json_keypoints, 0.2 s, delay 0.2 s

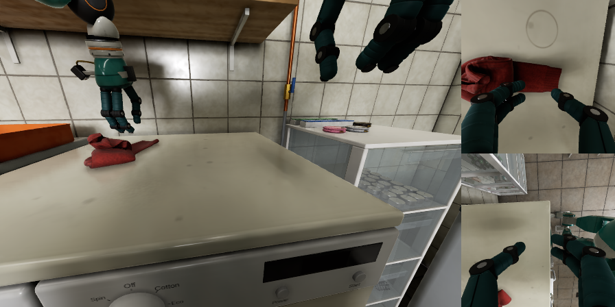R 346 -169 165, 1 -1 -100, -100 1 -1, 40, tips 0 -29 146, 12 28 146, -12 28 146. L 642 173 74, 26 -1 -96, 95 -15 26, 40, tips 0 29 145, 12 -28 146, -12 -28 147. Base. Head -10 18. Camera 190 -16 121, 94 -16 -31, -17 -99 0
{"right": {"points": [345.0, -168.6, 284.5, 375.6, -169.4, 164.7, 315.6, -169.1, 164.4], "thumb": [0.0, -29.2, 145.7], "index": [11.5, 28.0, 146.3], "middle": [-11.5, 27.9, 146.2]}, "left": {"points": [610.2, 174.1, 189.6, 670.9, 168.3, 81.9, 613.2, 177.2, 65.9], "thumb": [0.0, 29.4, 145.1], "index": [11.5, -28.3, 146.5], "middle": [-11.5, -28.1, 146.5]}, "base": [0.0, 0.0, 0.000], "head": [-0.173, 0.313]}

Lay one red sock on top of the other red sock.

{"right": {"points": [345.1, -168.5, 284.6, 375.4, -169.2, 164.8, 315.8, -168.9, 164.5], "thumb": [0.0, -28.9, 145.6], "index": [11.5, 27.9, 146.4], "middle": [-11.5, 27.8, 146.2]}, "left": {"points": [659.4, 168.0, 178.7, 715.9, 161.3, 68.8, 658.0, 173.4, 55.0], "thumb": [0.0, 30.3, 145.3], "index": [11.5, -29.0, 147.0], "middle": [-11.5, -27.8, 147.0]}}
